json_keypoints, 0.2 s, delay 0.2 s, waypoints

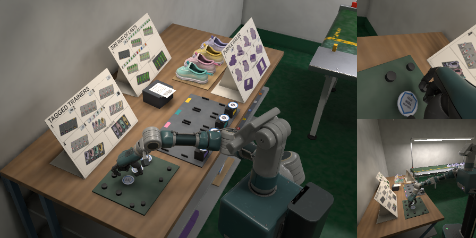R 620 46 863, 0 0 -100, 74 68 0, 35, tips 15 12 111, 15 81 112, 6 43 74, -10 40 66, -21 39 59. Base. Camera -296 718 2115, 52 -55 -65, -72 -69 0
{"arm": {"points": [619.8, 46.7, 983.4, 600.0, 27.6, 863.4, 640.4, 64.7, 863.4], "thumb": [15.3, 12.3, 110.8], "index": [15.2, 81.4, 112.2], "middle": [6.4, 43.1, 73.9], "ring": [-9.5, 40.1, 65.7], "little": [-21.0, 39.2, 59.3]}, "base": [0.0, 0.0, 0.000]}

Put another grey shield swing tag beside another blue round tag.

{"arm": {"points": [619.7, 46.6, 973.4, 599.9, 27.6, 853.3, 640.5, 64.7, 853.4], "thumb": [15.3, 12.2, 110.8], "index": [15.2, 81.4, 112.3], "middle": [6.5, 43.1, 74.0], "ring": [-9.6, 40.1, 65.8], "little": [-21.1, 39.2, 58.8]}, "base": [0.0, -0.3, 0.000]}
